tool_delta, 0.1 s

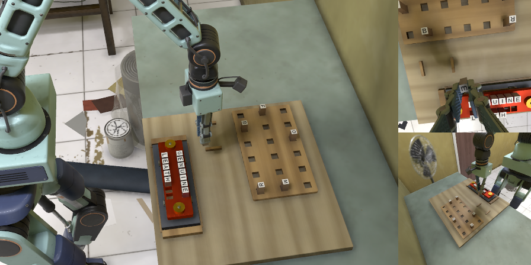R 6 1031 824, 0 100 0, 29 0 -96, 14. Base. Camera 1162, 0 78 62, 100 0 0

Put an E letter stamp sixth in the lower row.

R465528499500500448486 B500500500
